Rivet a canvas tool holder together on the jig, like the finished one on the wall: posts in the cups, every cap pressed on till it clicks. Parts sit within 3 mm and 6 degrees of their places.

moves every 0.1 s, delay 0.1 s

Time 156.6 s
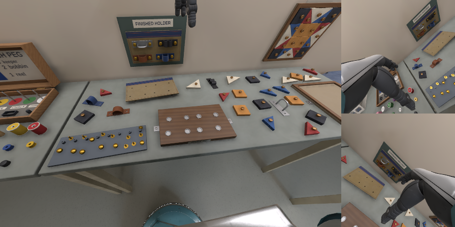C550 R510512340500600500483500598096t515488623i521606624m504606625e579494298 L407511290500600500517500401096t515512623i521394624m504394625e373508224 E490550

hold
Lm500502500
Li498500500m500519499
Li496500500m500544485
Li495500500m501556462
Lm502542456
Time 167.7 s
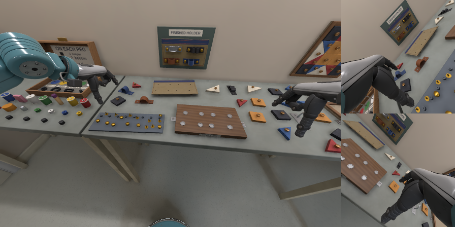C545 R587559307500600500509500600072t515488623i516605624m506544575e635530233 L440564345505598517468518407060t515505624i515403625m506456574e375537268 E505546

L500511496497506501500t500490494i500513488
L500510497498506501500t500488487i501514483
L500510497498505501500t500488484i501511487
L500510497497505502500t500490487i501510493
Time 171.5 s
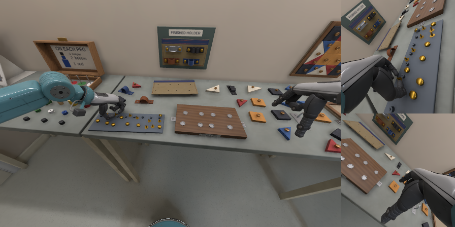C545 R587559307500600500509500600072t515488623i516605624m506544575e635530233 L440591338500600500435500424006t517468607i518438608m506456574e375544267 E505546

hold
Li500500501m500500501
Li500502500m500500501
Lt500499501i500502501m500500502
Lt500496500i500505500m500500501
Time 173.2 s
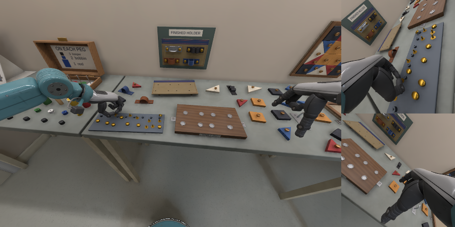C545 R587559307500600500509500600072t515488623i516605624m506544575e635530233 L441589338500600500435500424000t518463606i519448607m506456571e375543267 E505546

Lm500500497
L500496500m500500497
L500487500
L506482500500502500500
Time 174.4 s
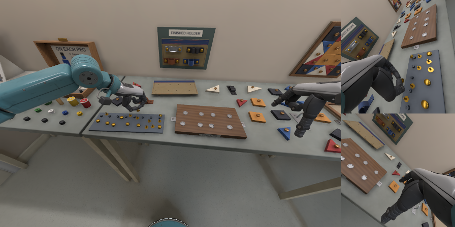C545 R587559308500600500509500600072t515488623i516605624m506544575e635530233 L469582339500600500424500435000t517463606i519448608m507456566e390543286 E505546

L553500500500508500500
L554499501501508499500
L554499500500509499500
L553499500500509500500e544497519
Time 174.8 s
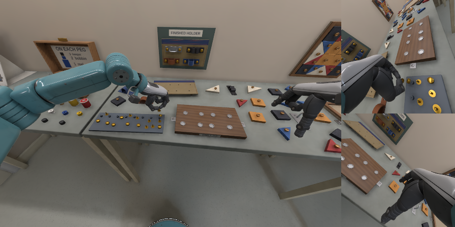C545 R587559308500600500509500600072t515488623i516605624m506544575e635530233 L492582339500600500416500445000t517463606i519448608m507456566e406544298 E505546

L551500500501508500500e544496516
L544500500501507500500e539498511
L533500500500505499500e529499507
L519499500500503499500e517499504
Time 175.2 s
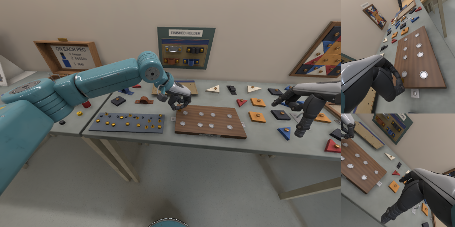C545 R587559308500600500509500600072t515488623i516605624m506544575e635530233 L513582339499600500410499456000t517463606i519448608m507456566e424543305 E505546

L508500500
hold
hold
L499500500
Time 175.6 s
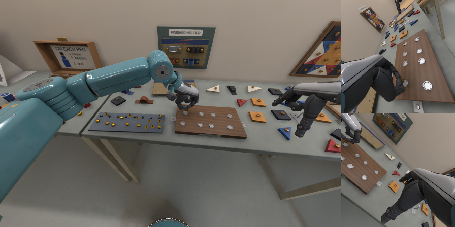C545 R587559307500600500509500600072t515488623i516605624m506544575e635530233 L519581339500600500409500459000t517463606i519448608m507456566e429543306 E505546

hold
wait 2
L499505501
L499511502
L499512501
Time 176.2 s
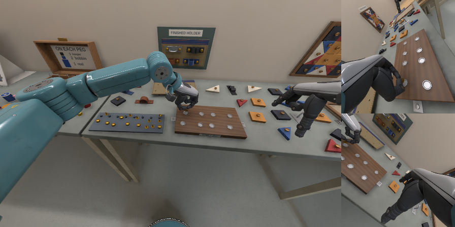C545 R587559307500600500509500600072t515488623i516605624m506544575e635530233 L518583339500600500409500459000t517463606i519448608m507456566e429543306 E505546

L500509500t500498499i500502499
L500505500t500499500i500501500
Lt500501500i500499500
Lt500502500
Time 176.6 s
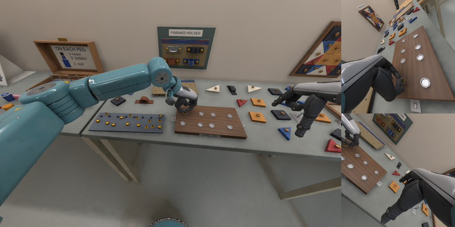C545 R587559307500600500509500600072t515488623i516605624m506544575e635530233 L518586339500600500409500459000t517463606i519448608m507456566e429545305 E505546

Lt500503500i500497500
Lt500505500i499492500m500500502
Li499492500m500500505
L500500500t500501500
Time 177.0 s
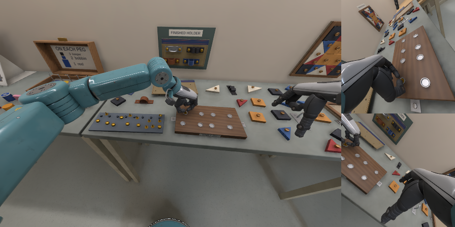C545 R587559307500600500509500600072t515488623i516605624m506544575e635530233 L518586339500600500409500459002t517467606i519443608m507456567e429545305 E505546

Lm500500505
Lm500500502
Lm500500502
Lm500500502
hold
L499499500
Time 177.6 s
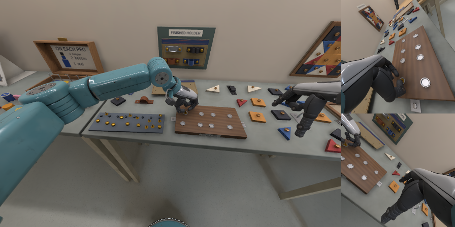C545 R587559307500600500509500600072t515488623i516605624m506544575e635530233 L518586339500600500409500459004t517467606i518439608m507457573e429545305 E505546

L494495498
L487490496
L471492491
L457497486
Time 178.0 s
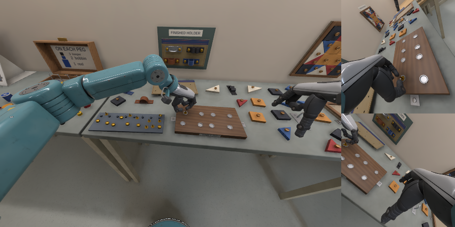C545 R587559307500600500509500600072t515488623i516605624m506544575e635530233 L516584339500600500409500458004t517467606i518439608m507457574e426545305 E505546

L449501484
L451501485
L462501487e464498482
L474501491
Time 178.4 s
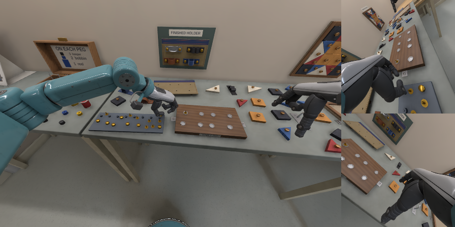C545 R587559307500600500509500600072t515488623i516605624m506544575e635530233 L494583332501600500409501458004t517467606i518439608m507457574e407546298 E505546

L487500496
L496500499
hold
hold
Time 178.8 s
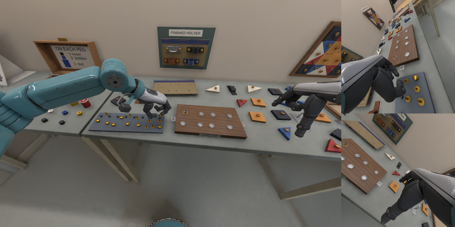C545 R587559307500600500509500600072t515488623i516605624m506544575e635530233 L489583330500600500409500459004t517467606i518439608m507457574e400545294 E505546

L500500500
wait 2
L502505499500503500500
L504511498500506500500
L503514499
L501512500
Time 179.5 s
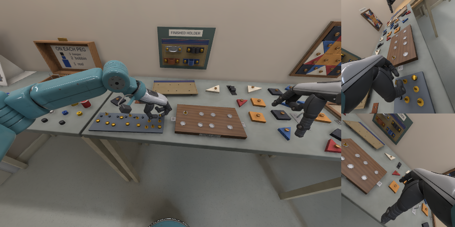C545 R587559307500600500509500600072t515488623i516605624m506544575e635530233 L490585330500600500407500462004t517467606i518439608m507457574e401546295 E505546

L500508500
hold
hold
Lt500498500i500503500
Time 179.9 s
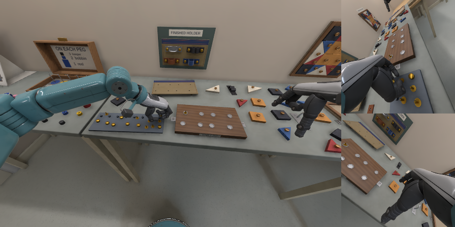C545 R587559307500600500509500600072t515488623i516605624m506544575e635530233 L490589330500600500407500463004t517467606i518439608m507457574e401548294 E505546

Lt500495500i500505500
hold
Li501505500
Li501505500
Li501505500
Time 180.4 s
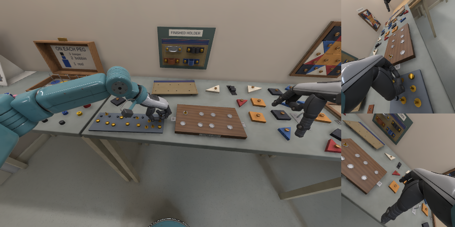C545 R587559307500600500509500600072t515488623i516605624m506544575e635530233 L490589330500600500407500463000t517462606i519444608m507457574e401548294 E505546

Lt501503500i500501500
Lt501500499i500501499m500500499
Li500501498m500500497
Lt500497499i500503498
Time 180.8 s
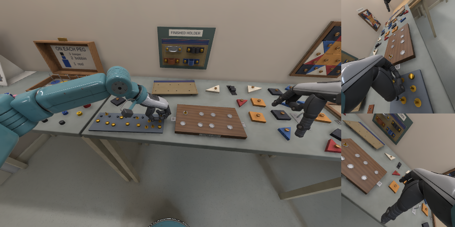C545 R587559307500600500509500600072t515488623i516605624m506544575e635530233 L490589330500600500407500463000t518464606i519447608m507457574e401548294 E505546

Lm500500497
Lm500500497
Lm500500497
L500499500m500500497
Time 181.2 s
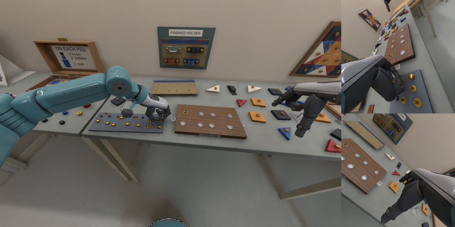C545 R587559307500600500509500600072t515488623i516605624m506544575e635530233 L490589330500600500407500463000t518463606i519448607m507456570e401548294 E505546

L503494499500501500500m500500497
L510488498500502500500
L524487495500503500500
L537490492500505500500
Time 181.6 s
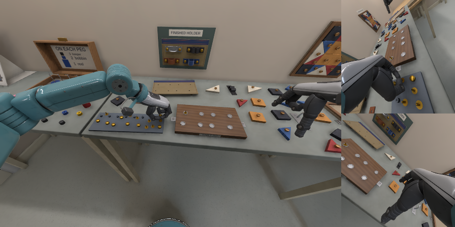C545 R587559307500600500509500600072t515488623i516605624m506544575e635530233 L492586329500600500406500465000t518463606i519448607m507456567e403547295 E505546

L543492490500506500500
L542492490501506500500e535493515
L533493492501505500500
L522496495500503500500
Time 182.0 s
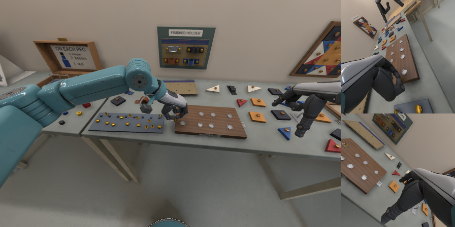C545 R587559307500600500509500600072t515488623i516605624m506544575e635530233 L509582325500600500404500472000t518463606i519448607m507456566e416545302 E505546

L510498497
L503499499
hold
hold
